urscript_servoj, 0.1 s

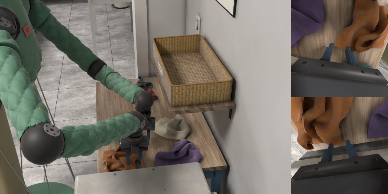R joints 54 66 -90 115 63 -69 -36, 558 -367 833, -5 1 -100, 100 1 -5, 40. L joints 38 4 -67 89 44 -94 -32, 610 -238 833, -9 -14 -99, -98 19 6, 39. Torso joints 856. Base. Camera 495 -1550 1871, 9 85 -52, 99 -12 -3
servoj([0.9452, 1.1469, -1.5763, 2.0147, 1.1049, -1.2016, -0.6260]) # right
rq_move(163) # right
servoj([0.6613, 0.0765, -1.1646, 1.5542, 0.7681, -1.6344, -0.5547]) # left
rq_move(165) # left
set_torso([0.856])
set_base([0.000, 0.000, 0.0000])

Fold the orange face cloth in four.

servoj([0.9301, 1.1365, -1.5813, 1.9950, 1.0918, -1.1837, -0.6280]) # right
servoj([0.6557, 0.0722, -1.1715, 1.5295, 0.7607, -1.6129, -0.5673]) # left
set_base([0.000, 0.000, -0.0002])
